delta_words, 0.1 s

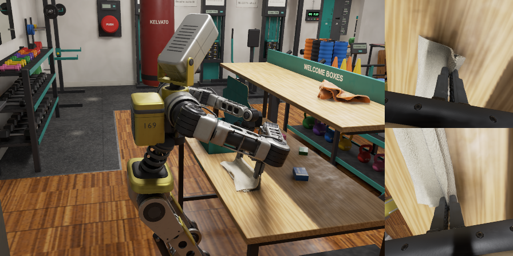R 291 694 1391, -19 98 -5, 95 19 23, 5. L 241 694 1596, -19 98 -5, 95 19 23, 5. Base. Camera 750, 1 33 94, 100 -2 0

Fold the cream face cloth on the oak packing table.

R right 16 down 12 away 4 tipnear 1 tipleft 2 close 2 L right 16 down 13 away 4 tipnear 1 tipleft 2 close 2 B500500500
